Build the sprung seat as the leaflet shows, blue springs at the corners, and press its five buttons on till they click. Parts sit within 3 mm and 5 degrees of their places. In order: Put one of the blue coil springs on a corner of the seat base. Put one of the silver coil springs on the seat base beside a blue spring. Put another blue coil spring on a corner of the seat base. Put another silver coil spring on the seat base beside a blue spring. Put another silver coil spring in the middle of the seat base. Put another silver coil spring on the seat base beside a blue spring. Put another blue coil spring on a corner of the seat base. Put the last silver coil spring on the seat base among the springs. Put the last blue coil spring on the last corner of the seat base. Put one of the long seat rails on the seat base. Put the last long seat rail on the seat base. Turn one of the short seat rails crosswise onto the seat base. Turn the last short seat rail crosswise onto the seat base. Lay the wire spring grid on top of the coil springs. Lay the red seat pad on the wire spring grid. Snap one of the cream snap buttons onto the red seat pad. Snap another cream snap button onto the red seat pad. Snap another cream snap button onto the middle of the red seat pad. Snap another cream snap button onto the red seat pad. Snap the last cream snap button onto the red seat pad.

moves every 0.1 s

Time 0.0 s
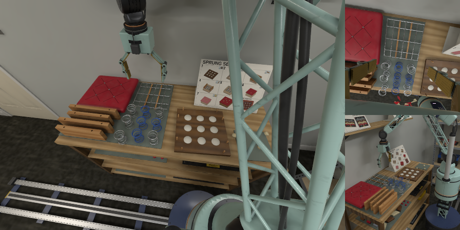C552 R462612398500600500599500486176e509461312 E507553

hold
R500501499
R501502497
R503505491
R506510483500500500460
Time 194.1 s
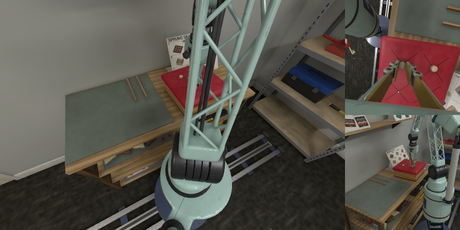C554 R528627396500600500453500588024e520443332 E442554

R501508501
R500507500
R500505500
R500504500
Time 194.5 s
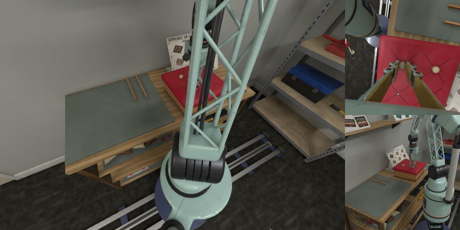C554 R528630397500600500453500588024e521445335 E442554

R500503500
R500504500
R500505500
hold
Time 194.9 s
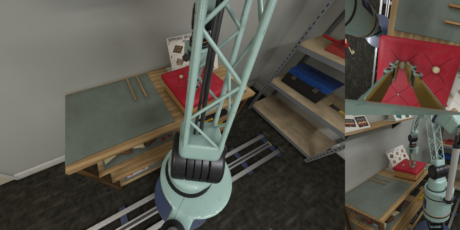C554 R528630397500600500453501588024e521445336 E442554

R500503500
R500502500
R500501500
hold
hold
R500501500500500500515
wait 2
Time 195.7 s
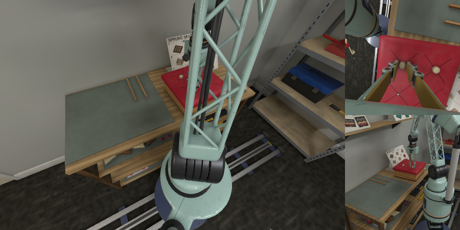C554 R528630396500600499453501588037e521445336 E442554

hold
hold
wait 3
R500498500
R501494500
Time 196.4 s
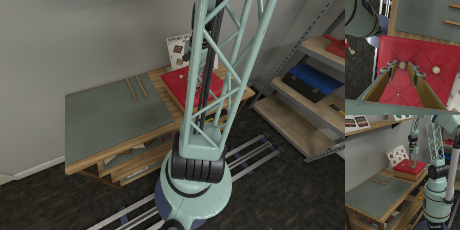C554 R528630396500600500453501588039e521445335 E442554

R505486501
R511480503
R523482507500501500500
R534489510
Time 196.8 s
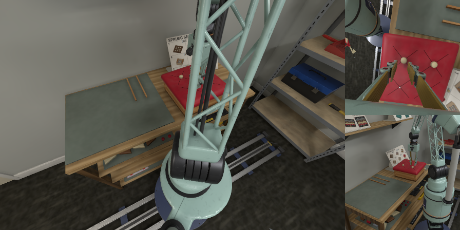C554 R533623398500600500453500588039e522443330 E442554

R545498513
R551503515500501499500
R554506516
R555506515500501498500
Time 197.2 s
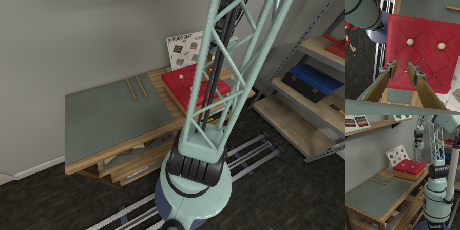C554 R554623403498600500454499589039e532445335 E442554

R555506515
R554506516500502497500
R554506515
R554506515
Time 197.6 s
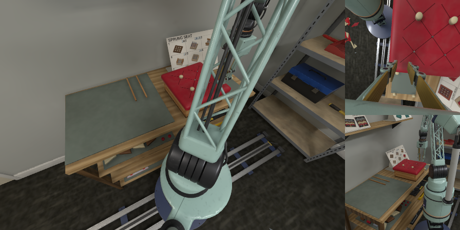C554 R577625410498600499456500590039e544450343 E442554

R552509514
R546513513500501497500
R535525510
R523536507
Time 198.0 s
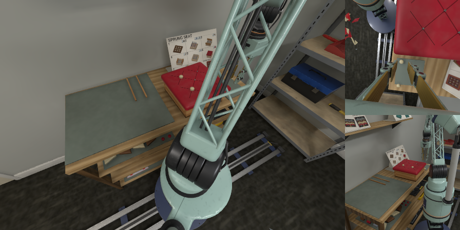C554 R596631415498600499457500590039e557457351 E442554

R512546503
R505551501
R501547500
R499539500
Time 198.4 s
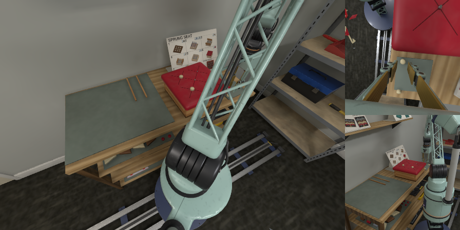C554 R599651416499600498457501590039e566467363 E442554

R498524499
R499512500
R500504500501500500500
hold
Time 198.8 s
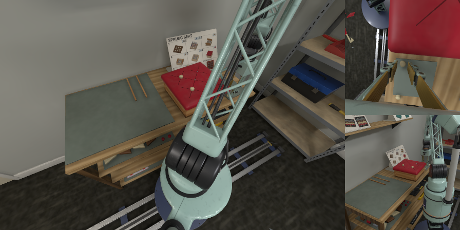C554 R599658416500600499457501590039e568470368 E442554

hold
hold
R500502500
R500505500
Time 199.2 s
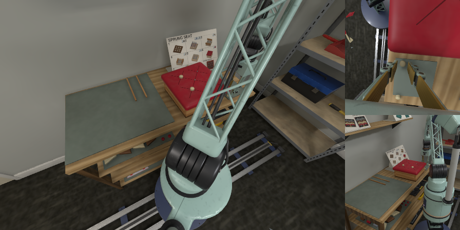C554 R599658416500600500457500590039e568471368 E442554

R500510500
R500513500
R500512500
R500507500
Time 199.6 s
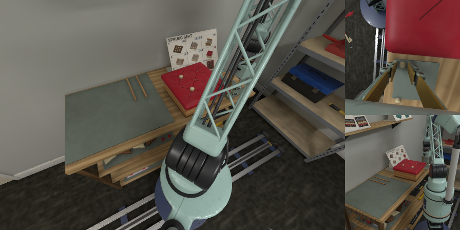C554 R599663416500600499457500590039e570473371 E442554

R500503500
hold
hold
R499499500500500500474
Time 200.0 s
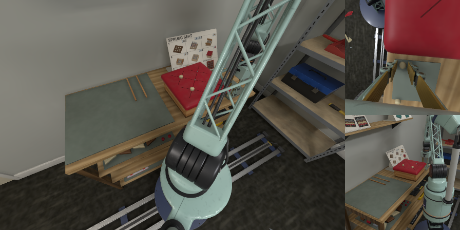C554 R599664416500600500457500590039e571474371 E442554

hold
R500500500
hold
hold
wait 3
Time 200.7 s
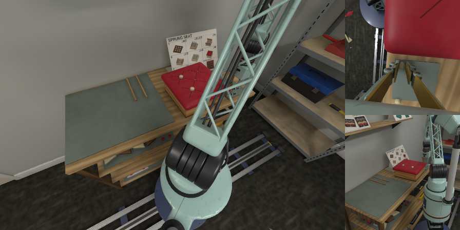C554 R599664416500600500457500590024e571474371 E442554

R500497500
R500492500
R500481500
R500469500
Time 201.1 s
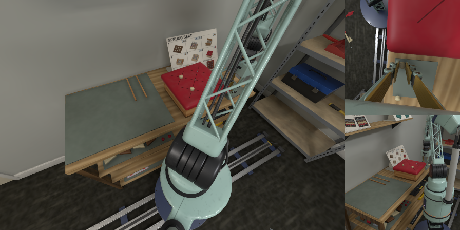C554 R599658416500600500457500590024e569471368 E442554

R500456500500500500500
R499449500
R496448500
R491452501
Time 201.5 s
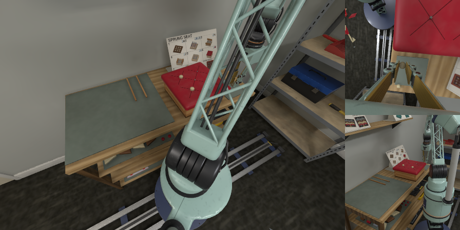C554 R598637416501600501457499590024e560460355 E442554

R478462501
R466473501
R454483502
R447488502
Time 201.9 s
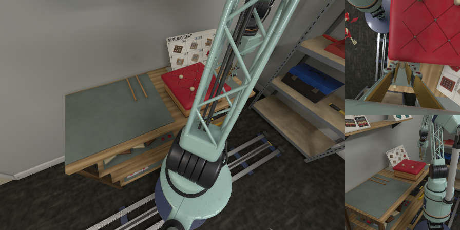C554 R585626416501600500457500590024e548453347 E442554

R444490502
R444490502
R444490502
R444491502
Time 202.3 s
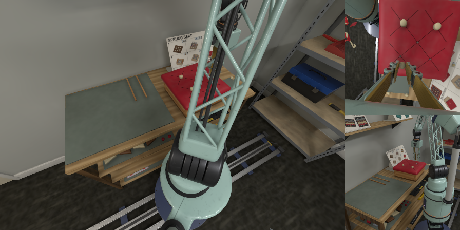C554 R558621417503600500457501590024e534449343 E442554

R445492501
R448494502
R457500501
R468509501
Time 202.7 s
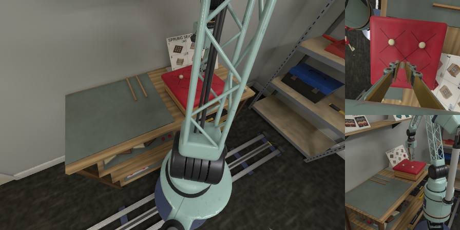C554 R540619418503600500457501590024e524447341 E442554

R482516500
R492518500
R498514501
R500507500
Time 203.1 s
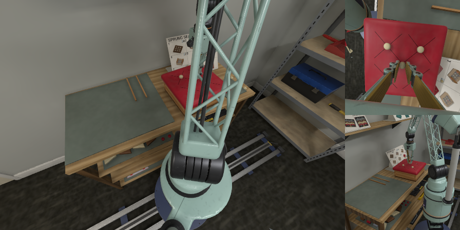C554 R535626418500600500457500590024e524449346 E442554

R500502500
R500501500
hold
hold
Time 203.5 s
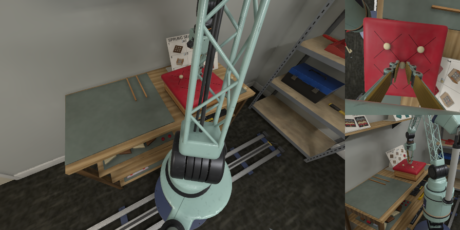C554 R535626418500600500457500590024e524449346 E442554

R500503500
R500506500
R500508500
R500506500
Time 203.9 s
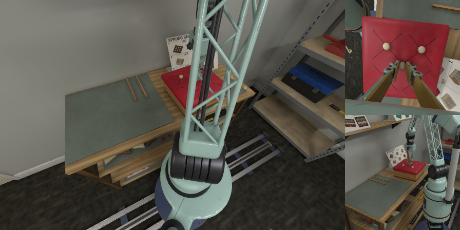C554 R535629418500600500457500590024e524450348 E442554

R500505500
R500504500
R500504500
R500504500
hold
R500505500
R500504500
R500502500
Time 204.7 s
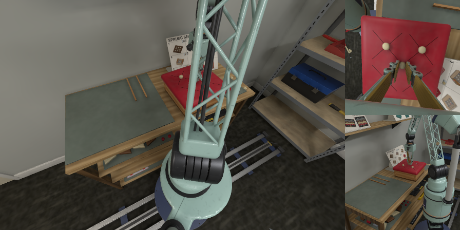C554 R535630418500600500457500590024e524450349 E442554

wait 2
R500502500500501500515
hold
R500502500500500500500
hold
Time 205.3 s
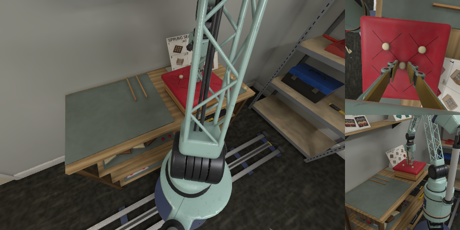C554 R535630418500600500457500590039e524450350 E442554

hold
hold
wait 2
R500497500
R501493501
